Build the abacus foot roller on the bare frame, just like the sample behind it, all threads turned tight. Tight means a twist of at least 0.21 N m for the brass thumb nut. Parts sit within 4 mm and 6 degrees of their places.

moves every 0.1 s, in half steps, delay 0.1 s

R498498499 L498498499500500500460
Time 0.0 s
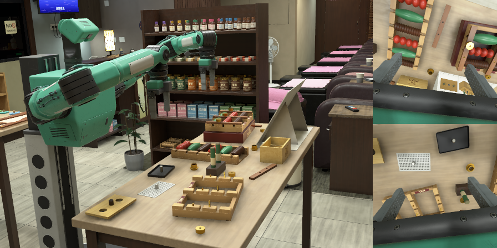C514 R473586642500600500536500593110e418545569 L522579740499600500536500593110e480536821

L490508497500510500460
L480526491500524500460
L467548485500544500460
L457568479501562498478
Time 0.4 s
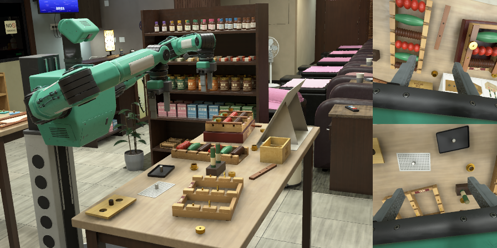C514 R473586642500600500536500593110e418545569 L518585738499600500552500586043e481539822

L450580475501572498500e512526500
L448584474500574500500e514526496
L446584473500576500500e517528493
L446584473500576500500e519528490
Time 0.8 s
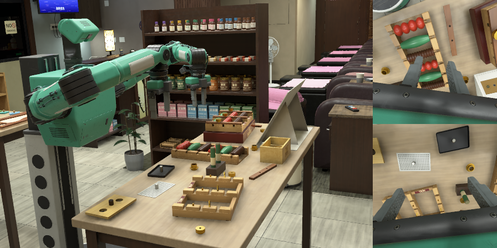C514 R473585642500600500536500593110e418545569 L508603733500600501588500547042e484545822

L446584473500576500500e522530485
L445586472500578500500e524532481
L448584474498576499500e524530477
L450584475500574500500e527528471
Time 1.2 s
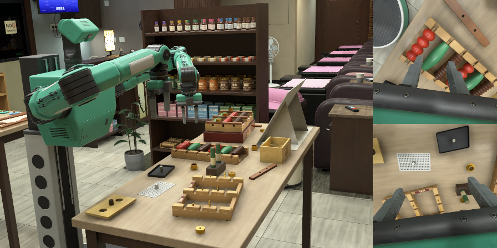C514 R473586642500600500536500593110e418545569 L497621727500600500600500492042e488551818

L459574482500564500500
L474560488500550500500
L487536495498530499500
L494514499500512500500
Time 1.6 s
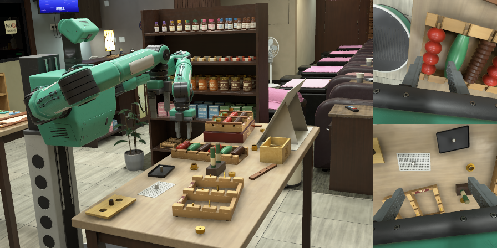C514 R473586642500600500536500593110e418545569 L491634724500600500590500456042e492556814

hold
L498498499
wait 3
L497496501
hold
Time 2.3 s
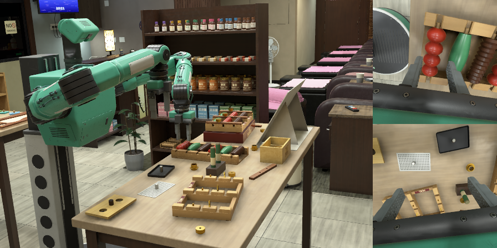C514 R473586642500600500536500593110e418545569 L491635724500600500589500455042e492556814

hold
L497500501
L496510503
L494520506499500502500
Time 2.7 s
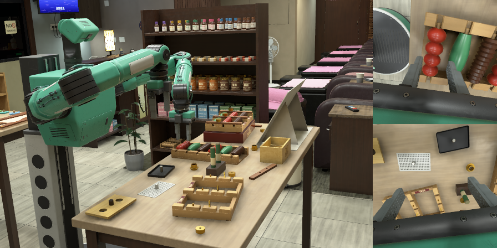C514 R473586642500600500536500593110e418545569 L490635725500600500589500455042e492557814

L494532506
L496536503
L497532501
L498524499
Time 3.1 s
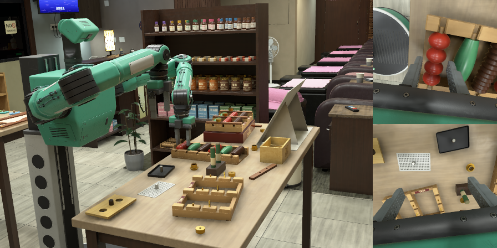C514 R473586642500600500536500593110e418545569 L490642726499600500589501455042e493561814

L498514499
Le503496495
hold
hold
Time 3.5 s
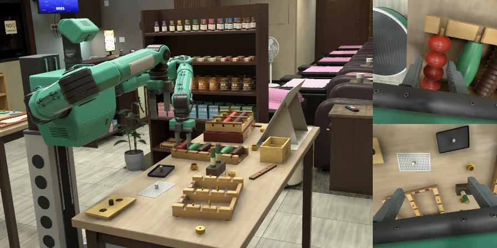C514 R473586642500600500536500593110e418545569 L490644725499600500589501455042e493561813

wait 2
L497498501500500500460
L497498501500500500460
L498498499500500500462
L498498499
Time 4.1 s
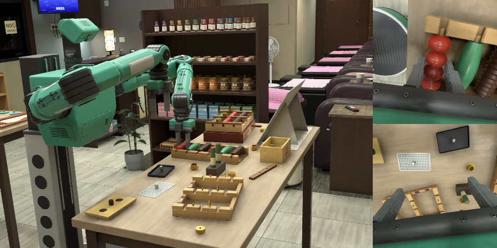C514 R473586642500600500536500593110e418545569 L490644726499600500589501455033e493561813

L498490499
L497476501
L497456501
L497442501
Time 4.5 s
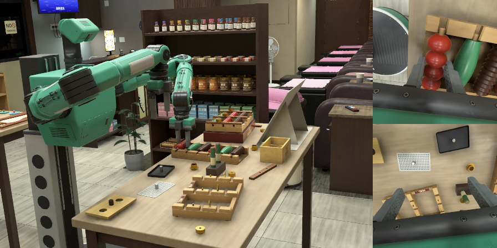C514 R473586642500600500536500593110e418545569 L490640726499600500589501455033e492559814

L498440499
L498450499
L498466499
hold
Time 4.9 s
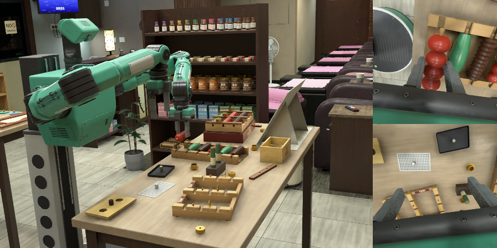C514 R473586642500600500536500593110e418545569 L490630725499600500589501455033e491555816

hold
hold
hold
B500499499
B504493490
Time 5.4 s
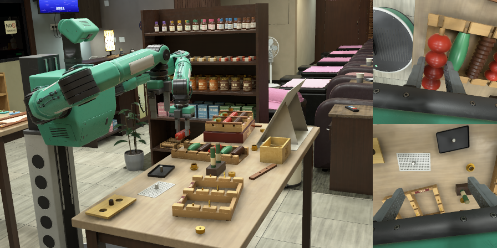C514 R473586642500600500536500593110e418545569 L490629725499600500589501455033e491555816

B511483473
B518472455
B523464443
R496502491 B524460438
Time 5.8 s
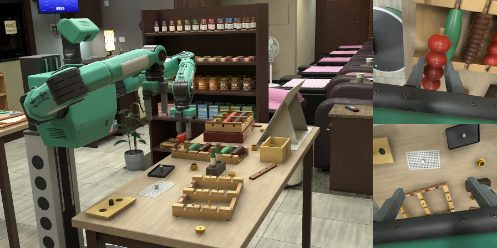C514 R468585623500600499545501589110e403545552 L493630705499600500585501447033e505555788

B523462442
B518470453
B512481470
hold
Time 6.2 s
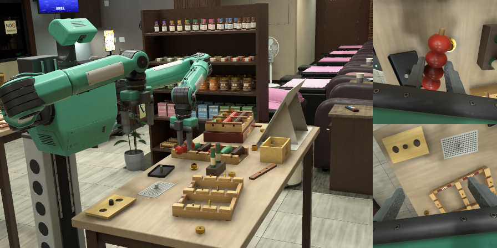C514 R455586590500600500558500581110e383545533 L492629667499600501575501434033e516555754

hold
hold
hold
hold
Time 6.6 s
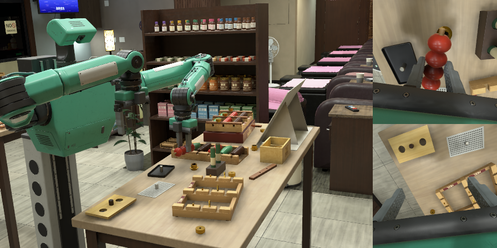C514 R454585591500600499559501581110e382545534 L492629667499600500575501434033e516555753

hold
hold
hold
hold
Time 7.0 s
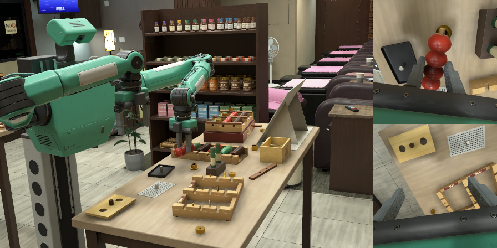C514 R454586589500600500559500581110e382545533 L492629666499600500575501433033e516555753

hold
L502498476500496500500
L506498451500494500500
L511498422500490500500
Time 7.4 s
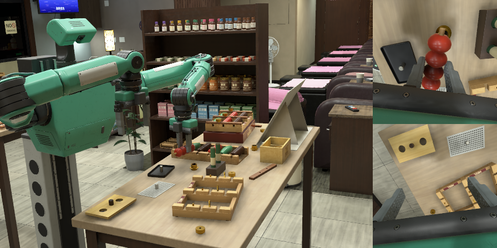C514 R454586590500600500559500581110e382545533 L493629663499600500576501435033e517555748

L515498401498486499500
L515498392498484499500e512492390
L515498390500484500500e506490389
L516496390498486499500
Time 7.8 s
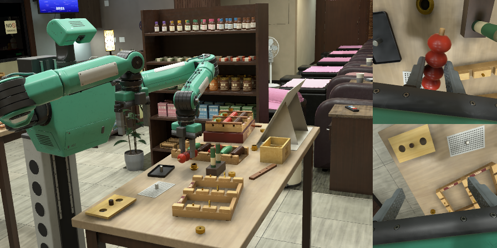C514 R454586589500600500559500581110e382545533 L496630642499600500582501443033e520553726

L516496390498486499500
L518496391498484499500
L518498391498484499500
L516498390498484499500e480510395
